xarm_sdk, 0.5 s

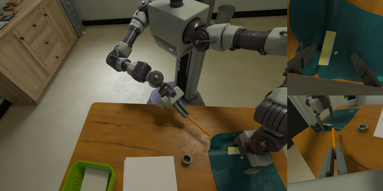R 329 370 815, -5 90 -44, 100 6 0, 9. L 282 619 764, 0 0 -100, 60 80 0, 103. Camera 640 561 1450, -30 -53 -79, -78 61 -12
right.set_servo_cartesian([328.5, 369.7, 815.0, -179.5, -63.8, 92.8])
right.set_gripper_position(71)
left.set_servo_cartesian([282.4, 619.3, 763.9, -179.8, -0.1, 143.2])
left.set_gripper_position(845)

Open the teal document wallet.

right.set_servo_cartesian([322.2, 442.2, 798.5, -180.1, -64.1, 91.1])
right.set_gripper_position(3)
left.set_servo_cartesian([280.5, 617.7, 759.1, -178.5, -0.1, 143.2])
left.set_gripper_position(850)
